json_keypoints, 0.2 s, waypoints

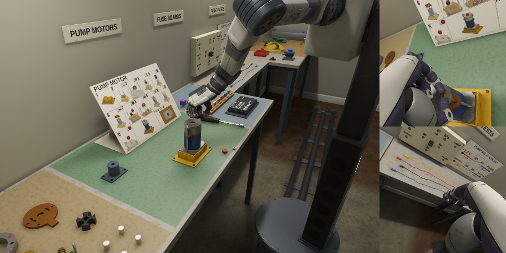R 304 -469 496, 0 0 -100, 100 0 0, 96, tips 15 -12 123, 21 106 124, 4 106 125, -13 107 122, -28 104 102. L 340 481 145, 0 0 -100, -70 -72 0, 0, tips 18 -35 106, 19 -55 108, 7 -44 65, -9 -41 58, -21 -40 53. Camera -264 1165 608, 60 -64 -48, -73 -69 0
{"right": {"points": [304.4, -469.3, 616.5, 246.5, -469.3, 496.4, 362.5, -469.3, 496.5], "thumb": [14.9, -12.0, 123.1], "index": [21.1, 105.7, 124.2], "middle": [3.9, 106.3, 125.3], "ring": [-12.6, 106.7, 121.6], "little": [-28.1, 104.4, 102.2]}, "left": {"points": [339.2, 480.7, 265.3, 332.6, 473.9, 145.2, 346.6, 488.2, 145.3], "thumb": [17.6, -34.8, 106.3], "index": [18.6, -55.2, 108.4], "middle": [6.8, -44.2, 65.5], "ring": [-9.5, -40.7, 58.0], "little": [-21.1, -39.6, 53.2]}}

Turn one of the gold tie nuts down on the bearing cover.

{"right": {"points": [304.9, -469.6, 616.3, 247.0, -469.6, 496.3, 363.0, -469.5, 496.3]}, "left": {"points": [340.5, 480.8, 265.2, 331.9, 477.0, 145.2, 350.3, 484.9, 145.3], "thumb": [19.4, -49.3, 98.7], "index": [21.6, -40.3, 98.6], "middle": [6.8, -44.1, 63.5], "ring": [-9.6, -41.0, 57.3], "little": [-21.1, -40.5, 51.9]}}
